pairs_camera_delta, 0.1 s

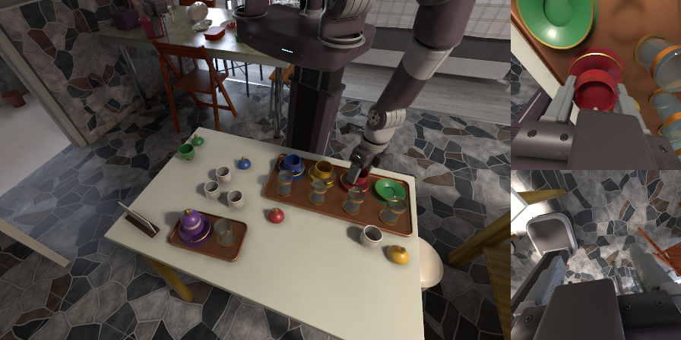R -370 -550 963, 4 67 74, -69 -52 50, 94. L 325 13 743, 3 66 75, -84 42 -34, 55. Base. Camera 1433, -4 -67 -74

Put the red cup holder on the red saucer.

R: position x=+0 y=+0 z=+0 | L: position x=+1 y=+7 z=+8 rotation rx=-0.2 ry=+0.0 rz=+0.0 grip=-9 | base forward=+0 left=+0 turn_left=+0.0
